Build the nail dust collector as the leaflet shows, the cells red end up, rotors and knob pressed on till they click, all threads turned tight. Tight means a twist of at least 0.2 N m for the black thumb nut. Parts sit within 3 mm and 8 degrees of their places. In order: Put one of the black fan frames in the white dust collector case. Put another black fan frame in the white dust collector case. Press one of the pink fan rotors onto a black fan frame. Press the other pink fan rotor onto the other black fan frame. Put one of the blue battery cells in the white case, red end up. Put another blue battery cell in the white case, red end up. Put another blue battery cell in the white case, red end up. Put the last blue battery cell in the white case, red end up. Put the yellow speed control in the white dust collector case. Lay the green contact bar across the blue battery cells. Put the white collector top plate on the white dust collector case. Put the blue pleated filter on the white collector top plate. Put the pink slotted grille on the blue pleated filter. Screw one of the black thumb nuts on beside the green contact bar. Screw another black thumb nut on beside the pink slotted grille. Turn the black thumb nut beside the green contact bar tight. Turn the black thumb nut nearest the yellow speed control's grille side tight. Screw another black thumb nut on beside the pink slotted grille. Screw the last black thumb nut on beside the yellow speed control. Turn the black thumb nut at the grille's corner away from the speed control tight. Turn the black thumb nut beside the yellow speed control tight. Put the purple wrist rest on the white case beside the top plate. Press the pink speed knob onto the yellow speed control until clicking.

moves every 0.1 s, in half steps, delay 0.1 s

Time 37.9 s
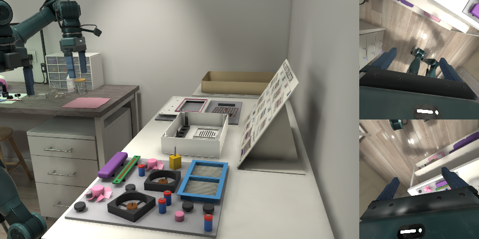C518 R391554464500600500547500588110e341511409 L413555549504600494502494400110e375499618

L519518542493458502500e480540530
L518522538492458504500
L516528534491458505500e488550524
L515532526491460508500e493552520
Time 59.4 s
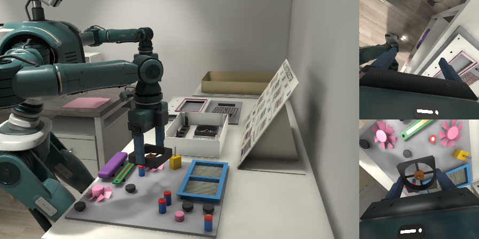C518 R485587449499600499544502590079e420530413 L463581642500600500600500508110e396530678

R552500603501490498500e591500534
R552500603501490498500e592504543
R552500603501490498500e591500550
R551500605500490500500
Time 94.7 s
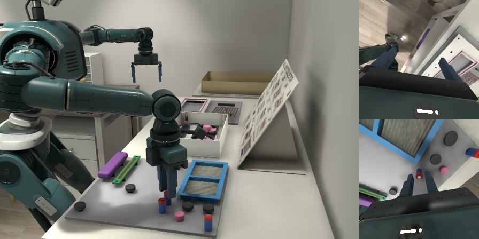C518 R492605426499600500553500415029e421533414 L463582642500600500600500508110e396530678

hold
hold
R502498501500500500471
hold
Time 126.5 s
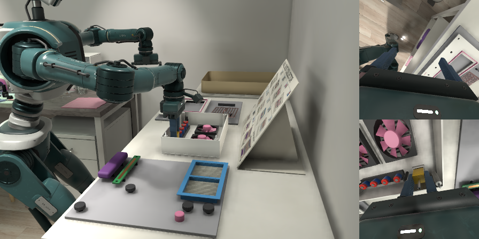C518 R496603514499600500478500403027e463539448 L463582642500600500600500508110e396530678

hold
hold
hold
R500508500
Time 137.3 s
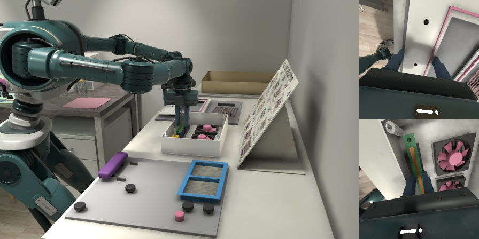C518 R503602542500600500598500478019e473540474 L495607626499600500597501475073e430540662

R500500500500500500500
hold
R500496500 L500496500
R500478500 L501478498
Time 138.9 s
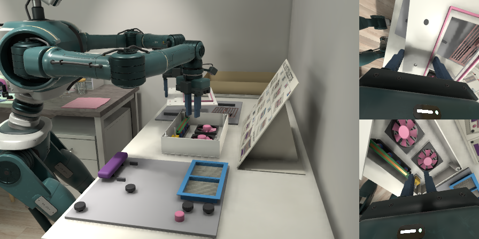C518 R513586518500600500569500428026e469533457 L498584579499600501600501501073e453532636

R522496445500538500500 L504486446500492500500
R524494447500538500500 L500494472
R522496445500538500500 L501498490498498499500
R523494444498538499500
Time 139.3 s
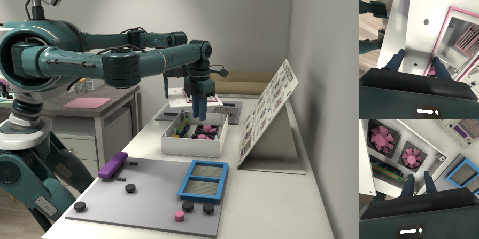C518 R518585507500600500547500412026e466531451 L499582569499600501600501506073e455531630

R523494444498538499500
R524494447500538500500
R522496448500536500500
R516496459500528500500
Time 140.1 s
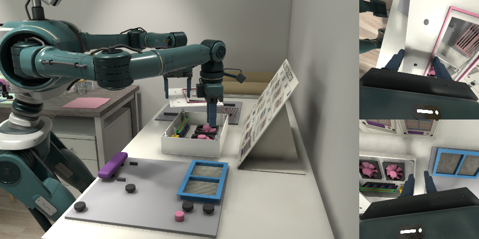C518 R525583490500600500507500400026e463531446 L499582569499600501600501506073e455531630

hold
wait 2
B500501495
B501505483
B503511465
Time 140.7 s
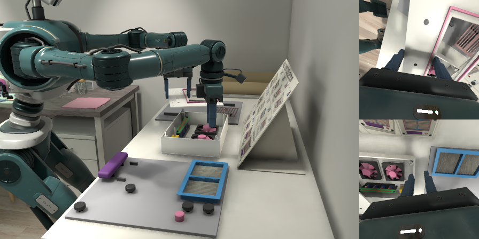C518 R524583488500600500506500400026e462531446 L499582567499600501600501504073e457531630

B505516448
B506519438
B506521434
B506520437
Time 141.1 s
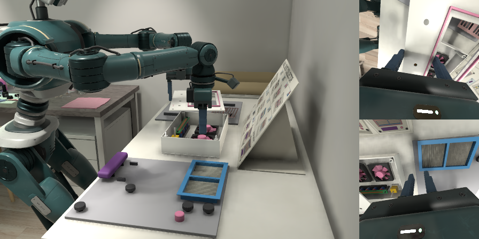C518 R514583472500600500489500401026e446531441 L503582554499600501599501488073e472531623

B505517445
B504512460
B502506478
hold
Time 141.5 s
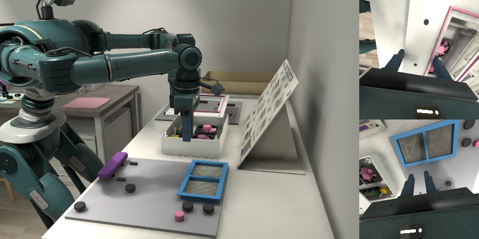C518 R505583461500600500477500403026e434531439 L505582544499600501597501475073e482531616

hold
hold
hold
R501502498 L500500497
R508512494 L494502485
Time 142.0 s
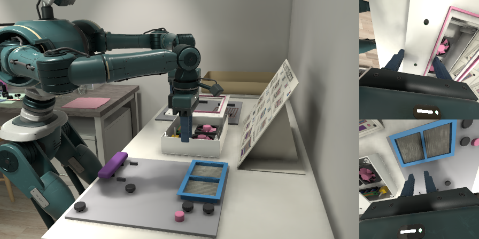C518 R505583461500600500477500403026e434531439 L505582544499600501597501476073e482531616

R516524487 L492506470
R526542478 L489520454
R533556470 L487534450
R538564467 L490538465
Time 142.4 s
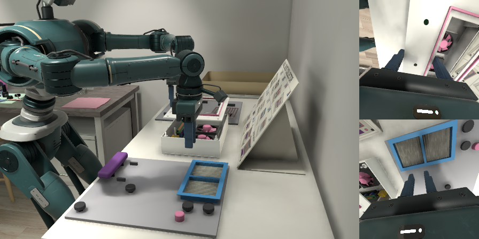C518 R509589458500600500477500403026e437534442 L503585537499600501597501476073e482533609

R537560468 L496532486
R529546475 L501520498
R520532483
R509516492
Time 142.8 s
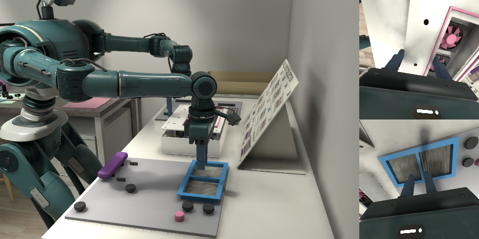C518 R516601452500600500477500403026e442538448 L502591534499600501597501476073e482536607

hold
R501498498
hold
hold
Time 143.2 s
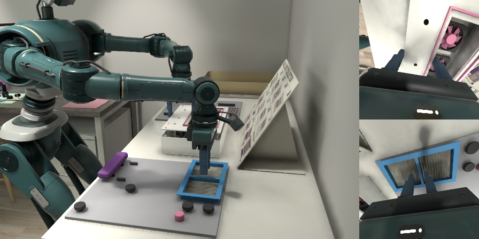C518 R517602451500600500477499403026e442539448 L502591534499600501597501476073e482536607

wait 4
R502500501
hold
hold
hold
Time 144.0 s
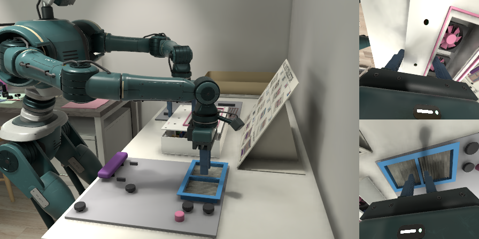C518 R517602451500600499477499403026e443539448 L502591534499600501597501476073e482536607

R497512500 L498506499
R497526500 L498512499
R498532499 L498514499
R500526500500500500474 L500510500
R500516500 L500508500
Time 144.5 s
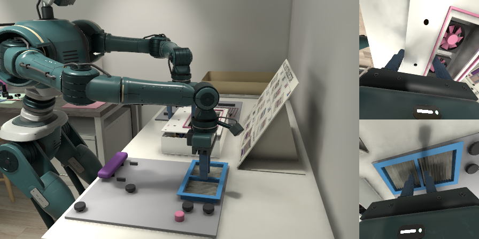C518 R517607451500600500477500403025e443541449 L502593534499600501597501476073e482537607

L500506500
hold
hold
hold
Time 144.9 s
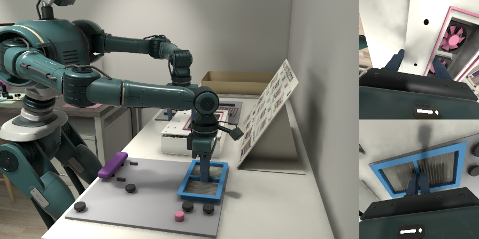C518 R517608451500600499477499403007e443541449 L502594534499600501597501476073e482537607

L500508500
R500496500 L500516500
R500480500 L499514502
R500458503 L500506500500500500511
R501432511
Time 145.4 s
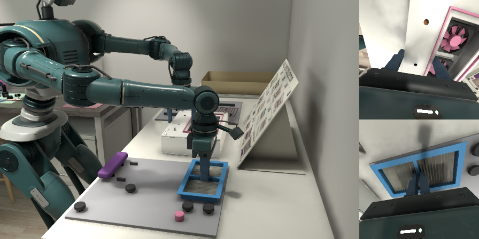C518 R517606451500600499477499403007e442540448 L502596534499600501597501475073e481538607

R501418524 L500500500
R503426552 L500478500
R505446582 L503456505
R508468600 L521448531498500499500
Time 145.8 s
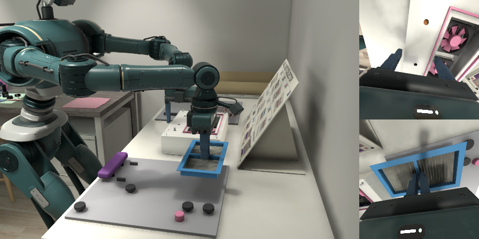C518 R517591459500600499477499403007e444533449 L502594534499600501597501475084e482536607

R508480603 L542456559496500499500
R508488606 L557476579
R508490606 L561496587497502500460
R507492604 L565508591497502500460
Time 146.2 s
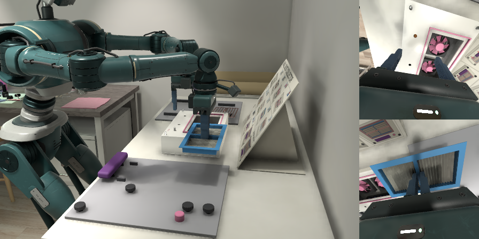C518 R519587480500600499477499403007e449532457 L511586546500600499597500475084e481534619

R507492604 L567514592494502501460
R507490604 L564514589496500499460
R508490606 L565514591496500499460
R508492603 L564512589496500499468
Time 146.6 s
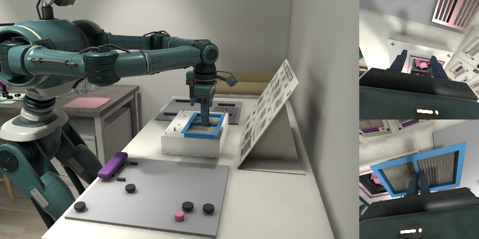C518 R521585502500600499477500403007e455531469 L525589565499600495597499474051e479535630

R508496606 L564514592497500500500
R508504603500498500500 L564514589497502500500
R507514594 L565516591496502499500
R504528564 L562524588496500499500
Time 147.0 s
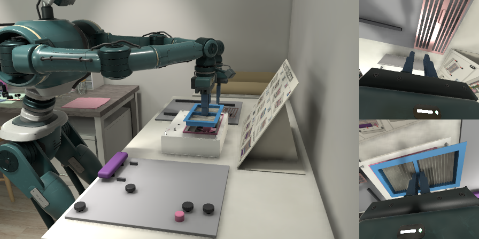C518 R523585524500600499478499402007e460531485 L538592584499600492596499473024e478536634

R502534533 L557530581497500500500
R501522508 L541536555
R502508501 L524536530
L510524513500500497500
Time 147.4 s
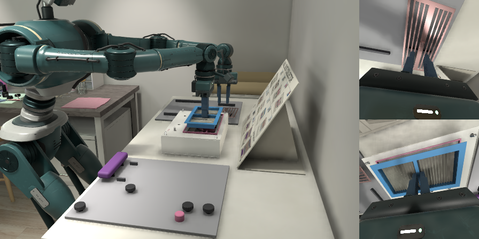C518 R523590530500600500478500403007e461534489 L549598598498599490596499473024e479539629

hold
hold
hold
hold
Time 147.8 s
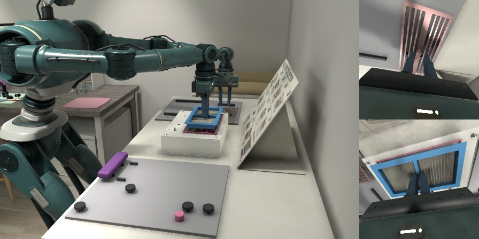C518 R523590530500600500478500402007e460534489 L550600599499599490596498473024e479540630

hold
R498510499 L500512500503500503500
R498520499 L500524497503500505500
R498520499 L498530496
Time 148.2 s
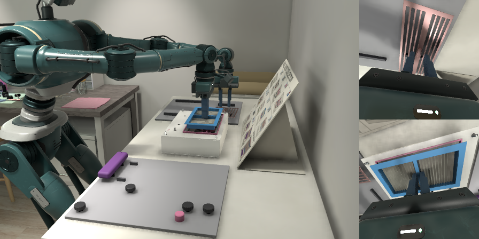C518 R523592530500600500478500402007e460535489 L550603599497600491596500473024e479540627

R500512500 L500526497500500500476
R500508500 L500516500
R502506501 L500506500500500500500
hold
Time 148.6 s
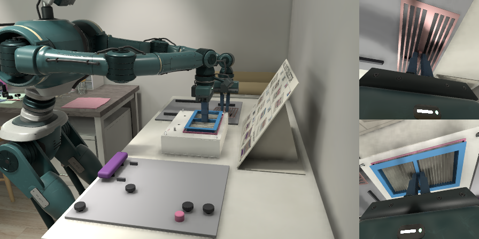C518 R523594530500600500478500402007e460536489 L549606599497600491596500473007e479542626

R500502500
R500500500
hold
R500500500
R500510500
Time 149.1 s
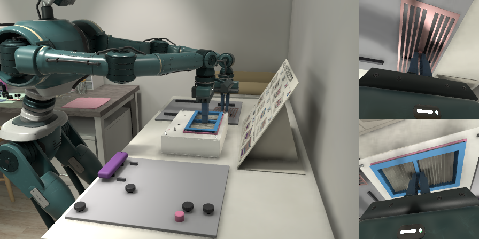C518 R523594530500600500478500402007e460536489 L549606599497600491596500473007e479542626

R500520500 L500498500
R499518502 L500480500
R500508500500500500513 L498458496
L492434478
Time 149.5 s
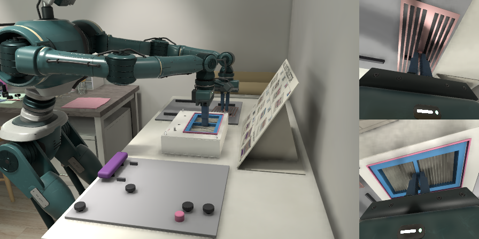C518 R523597530500600499478499402011e460537489 L549602598497600491596501473007e480540627

R500496500 L485424456501500498500
R500478500 L475436430503500500500
R497458495502498501500 L466458412504498501500
R485450464500494500500 L461476403
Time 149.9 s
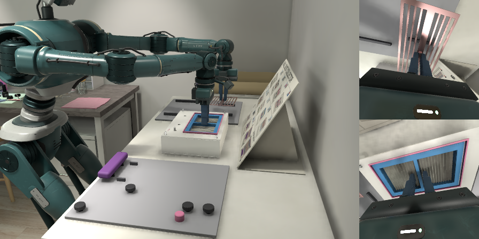C518 R523593530500600500478500402020e460535488 L544590585498600493597501474007e480535627

R474452431500490500500 L461486400503500500500
R463466407500488500500 L462488398504500498500
R460482401500486500517 L462488398
R458494397500486500500 L461490400503498500500
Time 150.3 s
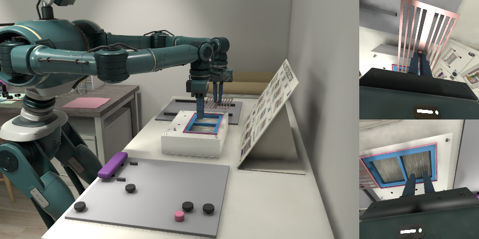C518 R516586513501600500487500401022e455532469 L536587565499600496597500474007e481534619

R458496397502484501500 L463490401503498500500
R459498396500484503500 L462490398504500498500
R459498396499484502500 L462492398504500498500
R459498399499486502500 L463500401503498500500
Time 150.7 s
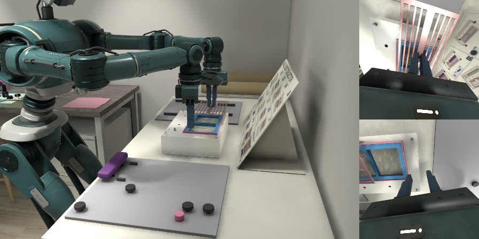C518 R507585492500600500498500400037e445533450 L528585544500600499597500475007e482532605

R458498397500486500500 L465508408503498500500
R458498397500486500500 L474520434
R459498396500484500500 L484528460501500498500
R459498399499484502500 L494522485
